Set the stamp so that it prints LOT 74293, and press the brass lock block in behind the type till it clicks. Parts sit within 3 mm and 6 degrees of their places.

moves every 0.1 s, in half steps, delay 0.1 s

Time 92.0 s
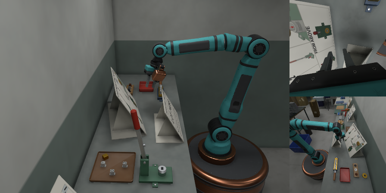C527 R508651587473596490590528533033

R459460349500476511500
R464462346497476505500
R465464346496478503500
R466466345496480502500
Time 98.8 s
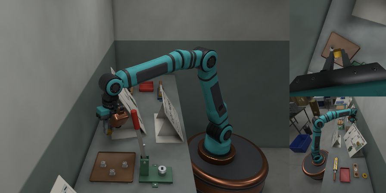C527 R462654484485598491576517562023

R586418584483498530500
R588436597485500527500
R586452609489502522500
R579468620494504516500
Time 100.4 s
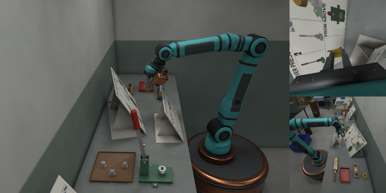C527 R506647576461592494584538538023

R551542640505528478500
R552550633504528472500
R554556631502528469500
R554562625499530466500
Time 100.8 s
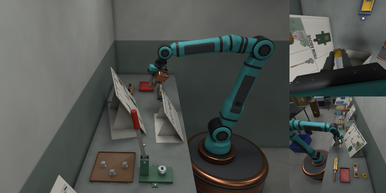C527 R514654598471596501593528526023

R554566623497530467500
R552570617497528469500
R549574607495526473500
R543570588496522482500
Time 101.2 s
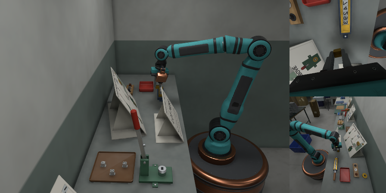C527 R524667621491600502599509508023

R531564567498518490500
R520550542500510494500
R510534522
R504518508500502498500
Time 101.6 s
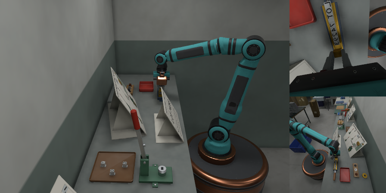C527 R530679634499600500600501496023

hold
hold
hold
hold
hold
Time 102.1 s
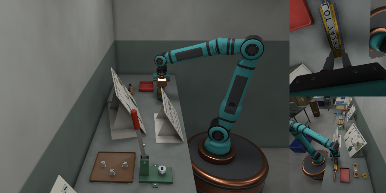C527 R530682635500600500600500496023

hold
R500498498
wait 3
R504502498
R504508498
R502512498
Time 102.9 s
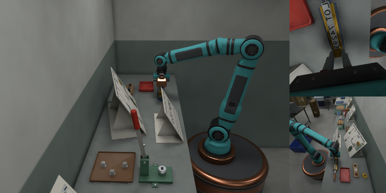C527 R530682635500600500600500496023

R502514500
R502512500
R502512500
R502514498
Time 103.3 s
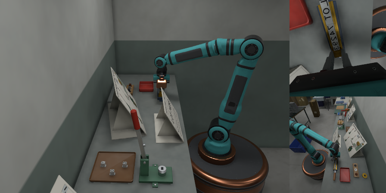C527 R530684635500600500600500496023

R502514498
R502514498
R502516498
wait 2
R502510498
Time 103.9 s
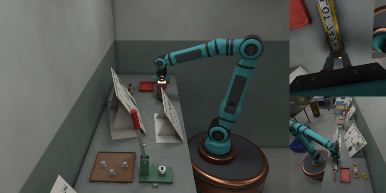C527 R530686635500600500600500495023

R502502498
R502498498
R502496498
R502494498
hold
hold
R502496498500500500514
R502496498500500500512
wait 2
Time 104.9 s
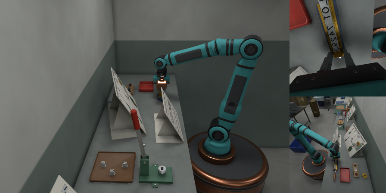C527 R530686635500600500600500496035

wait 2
R502486500
R502470500502500502500
R504444498504500508500
R508422496507500514500
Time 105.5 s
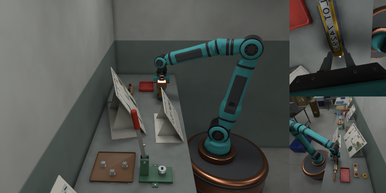C527 R530684635500600500600500496035

R516404493511500528500
R522398491516500537525
R532398489520500545500
R533404487520500545500
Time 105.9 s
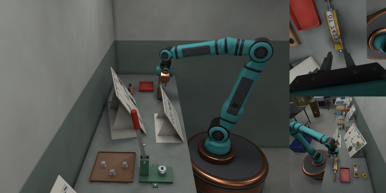C527 R532668634485599507599515496037

R532416487517500537500
R526430487513500530500
R518450492508500520500
R514466494506500512500
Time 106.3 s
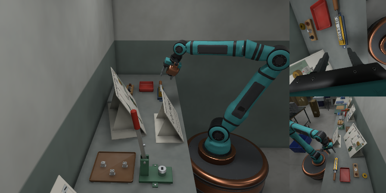C527 R538652632462591517592539499060

hold
hold
R500498500
hold
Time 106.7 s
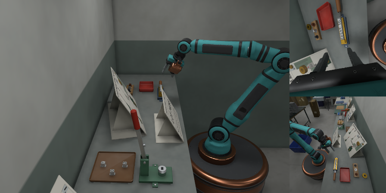C527 R540648631457588520590544500060

hold
hold
hold
hold
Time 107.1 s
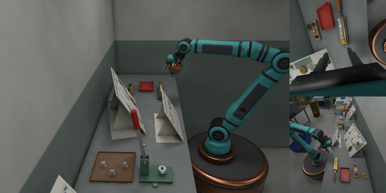C527 R539648631457588520590544500060

hold
hold
hold
hold
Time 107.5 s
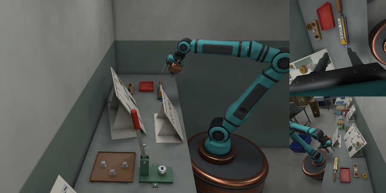C527 R539648631457588520590544500060

done
